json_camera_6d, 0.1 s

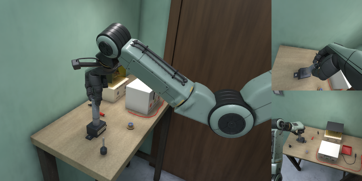R -143 29 662, -6 89 45, -45 -43 78, 18, tips 19 37 148, 31 75 150, 8 73 149, -13 49 71. Camera 484, 6 -89 -45
{"arm": {"position": [-0.143, 0.029, 0.662], "rotation": [-0.888, 0.155, -0.432, -0.455, -0.425, 0.782], "gripper": 0.018, "thumb": [0.019, 0.037, 0.148], "index": [0.031, 0.075, 0.150], "middle": [0.008, 0.073, 0.149], "ring": [-0.013, 0.049, 0.071]}}

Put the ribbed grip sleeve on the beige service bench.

{"arm": {"position": [-0.141, 0.003, 0.649], "rotation": [-0.888, 0.155, -0.432, -0.455, -0.426, 0.782], "gripper": 0.003, "thumb": [0.021, 0.047, 0.146], "index": [0.030, 0.069, 0.148], "middle": [0.008, 0.069, 0.148], "ring": [-0.013, 0.050, 0.069]}}
